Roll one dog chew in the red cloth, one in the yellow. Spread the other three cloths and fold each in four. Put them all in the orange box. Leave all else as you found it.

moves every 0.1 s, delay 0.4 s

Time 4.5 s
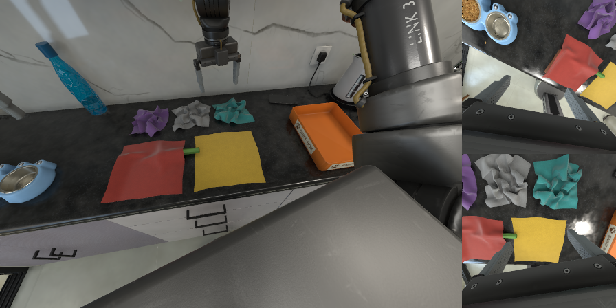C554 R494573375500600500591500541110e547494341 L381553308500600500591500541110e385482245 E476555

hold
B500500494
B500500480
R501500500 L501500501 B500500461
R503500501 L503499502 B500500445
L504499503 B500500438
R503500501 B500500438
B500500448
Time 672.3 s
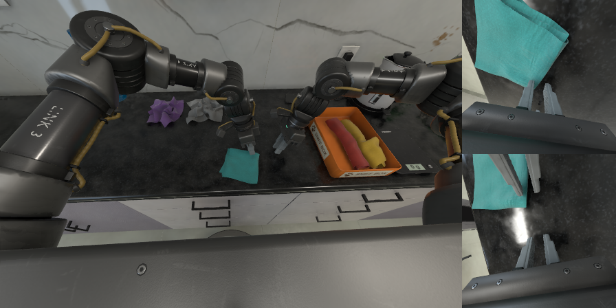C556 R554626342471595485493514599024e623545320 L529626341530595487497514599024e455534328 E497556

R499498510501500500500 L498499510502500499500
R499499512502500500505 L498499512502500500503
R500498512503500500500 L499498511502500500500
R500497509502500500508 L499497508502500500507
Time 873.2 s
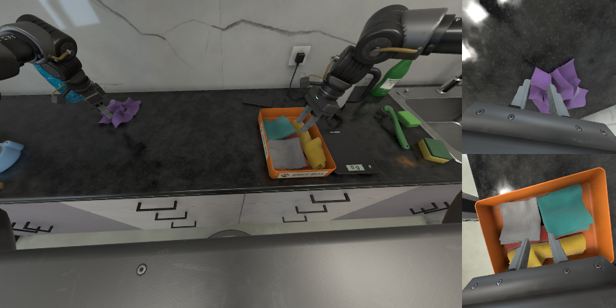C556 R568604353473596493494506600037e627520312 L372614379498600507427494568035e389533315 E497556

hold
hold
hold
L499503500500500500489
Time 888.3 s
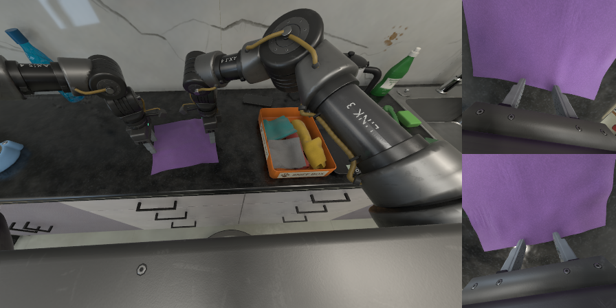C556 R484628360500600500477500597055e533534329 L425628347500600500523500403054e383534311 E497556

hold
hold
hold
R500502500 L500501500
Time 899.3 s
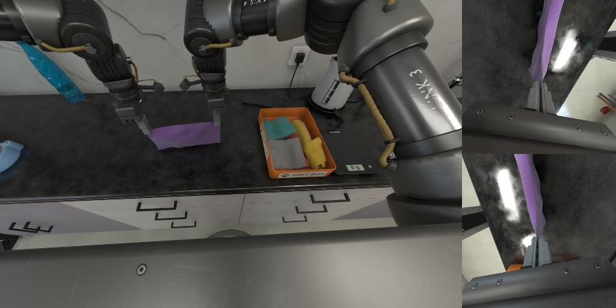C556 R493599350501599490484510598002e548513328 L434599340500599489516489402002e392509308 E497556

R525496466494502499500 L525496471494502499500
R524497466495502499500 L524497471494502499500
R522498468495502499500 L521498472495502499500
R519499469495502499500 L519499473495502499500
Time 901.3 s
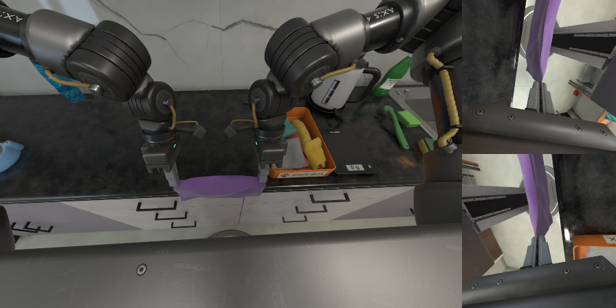C556 R526599295502592461496539592002e585517331 L466599292501592460505460408002e406512317 E497556

R500522501e495514505 L500522501
R501520501e496513504 L500520501
R500516501 L500516501
R500510501 L500510500
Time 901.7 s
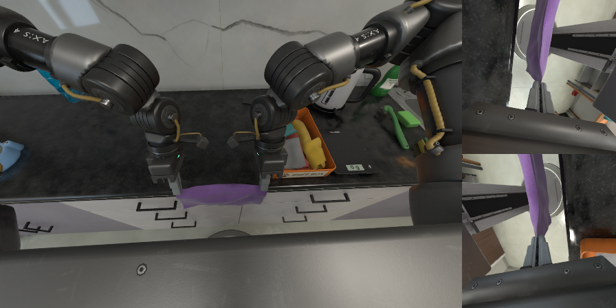C556 R527606293502591460496541591002e584523333 L467606290502591459505459409002e408519320 E497556

hold
hold
hold
hold
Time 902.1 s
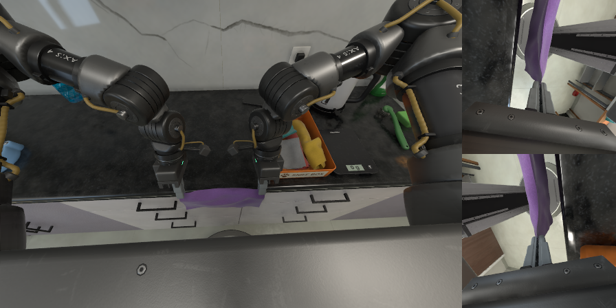C556 R527613293502591460496540591002e583528334 L467613290502591459505459409002e409524322 E497556

hold
hold
hold
hold
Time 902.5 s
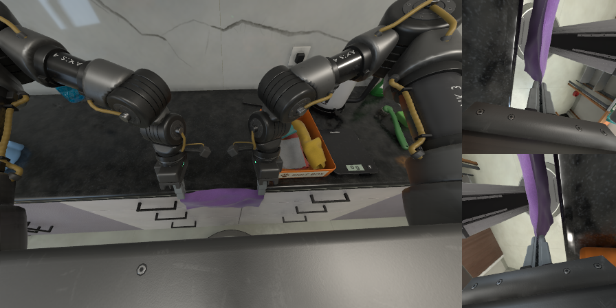C556 R527614293502592460496540591002e583528334 L467613290502591459505459409002e409524322 E497556

hold
hold
hold
hold
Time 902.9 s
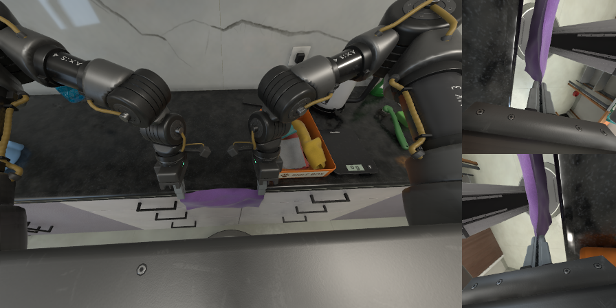C556 R527614293502592460496540591002e583528334 L467613290502591459505459409002e409524322 E497556

hold
R500504505 L499504506501500500500
R500508511501500500500 L499509512
R500512517 L499513517501500500500
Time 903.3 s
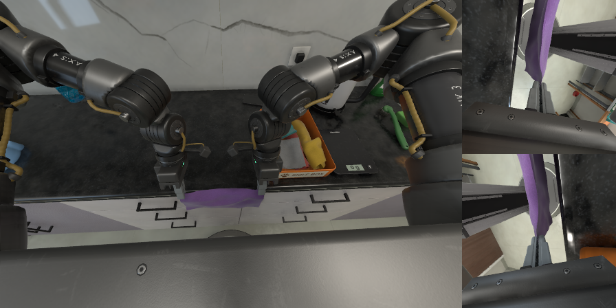C556 R527614293502592460496540591002e583528334 L467613290502591459505459409002e409524322 E497556

R499513520502500500500 L500514519502500500500
R499512521 L500512521
R499509521502500500500 L499509521503500500500
R499506522502500500500 L498506522
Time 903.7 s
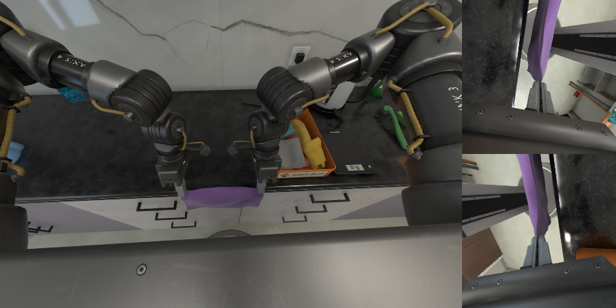C556 R527616297502592461495540592002e583530335 L467616294502592460505460409002e409526323 E497556

R499504522 L498504522502500500500
R499502524502500500500 L499502525502500500500e503496500
R499502525502500500500 L499502525502500500500e504495500
R499501526502500500500 L499501526502500500500
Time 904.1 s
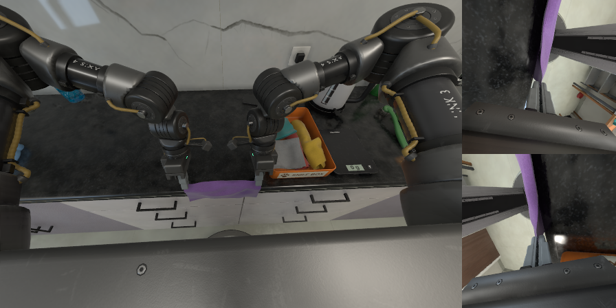C556 R526620305502593463495538593002e582532335 L466620302502593463505463407002e409528323 E497556

R499501527502500500500 L499501527502500500500
R499501527 L499501528502500500500
R499501527502500500500 L498501527502500500500
R498501527e493495500 L499501526
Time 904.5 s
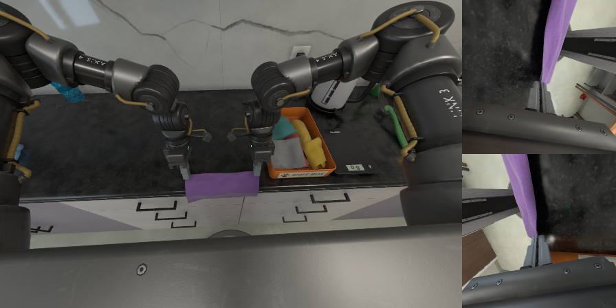C556 R526621315502593465495536593002e581531335 L466621312502594465505465407002e411527324 E497556

R498501527502500500500e491494500 L499501526502500500500
R498501526 L499501527
R499501526502500500500 L498501527502500500500
R499501527 L499501527
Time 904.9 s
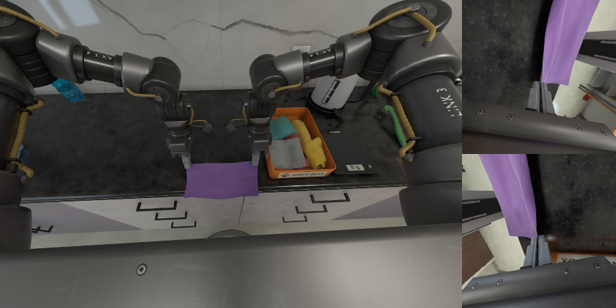C556 R526621326502594466495534594002e579530335 L465621322502594467505466406002e413527324 E497556

R499501528 L498501527
R498500528501500500500 L498500528501500501500
R498501527502500500500 L499501527502500500500
R499501526 L499501526502500500500e514497502
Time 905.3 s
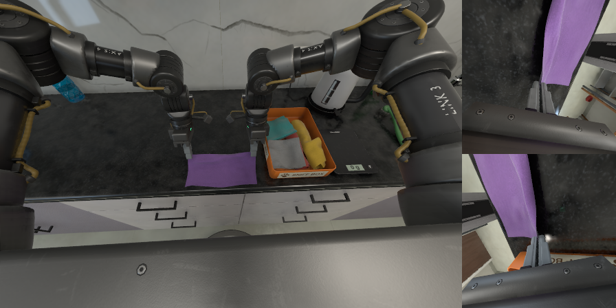C556 R525622336502595468495532595002e576529335 L465622333502595468505468405002e416527325 E497556

R499501523 L499501523
R499501520501500500500 L499500520
R499501517 L499501517501500500500
R499503514502500500500 L499504514502500500500
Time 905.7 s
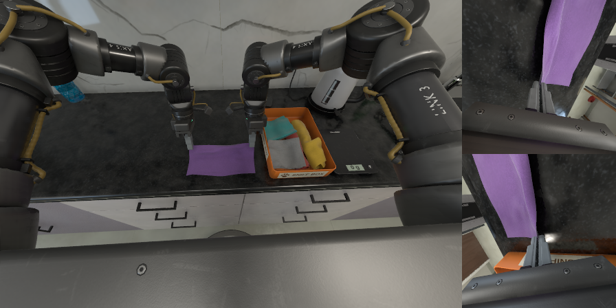C556 R524622347502595469495531595002e570529336 L464622344502595469505469405002e422527326 E497556

R499505511 L500505512
R500508509 L500507510
R500509508501500500500 L499508508501500500500
R500509507 L499509507
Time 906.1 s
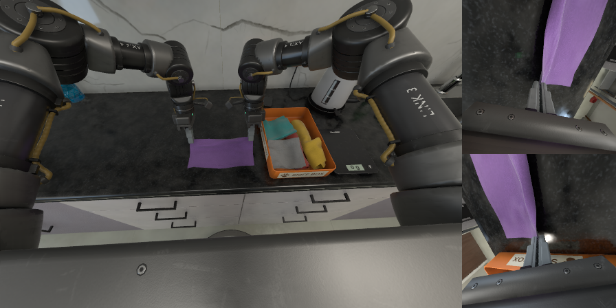C556 R524623354502596470495530595002e565530336 L464623351502596471505471405002e426527327 E497556

R500507506501500500500 L500508505501500500500
R499504503 L500504503
L500501501
R500500500
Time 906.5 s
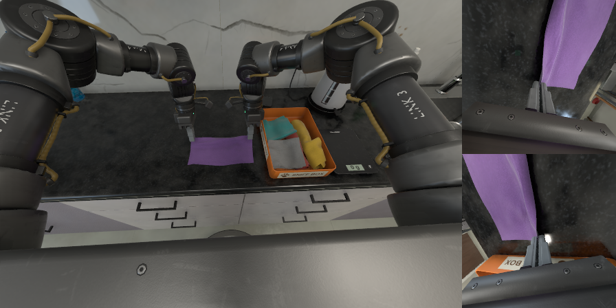C556 R524626357502596472495528596002e563533336 L464626354502596472505472404002e429530328 E497556

L500500500
hold
hold
R500500500500500500510 L500500500500500500510
R500500501500501500512 L500500500500500501512
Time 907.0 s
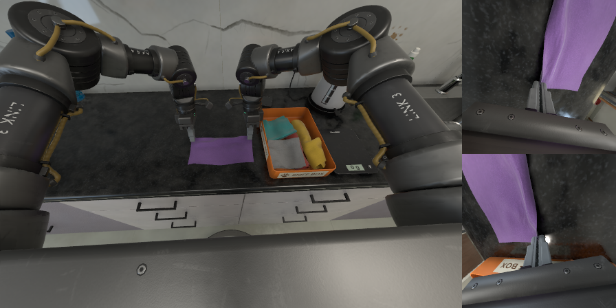C556 R524627358502596472495528596002e563533336 L464627355502596472505472404002e429531328 E497556

R499500501 L500501501
R499500501500500500512 L501501501500500500506
R500501501 L500501501
R500501502501500500503 L500501502501500500500
R500500505 L500500505
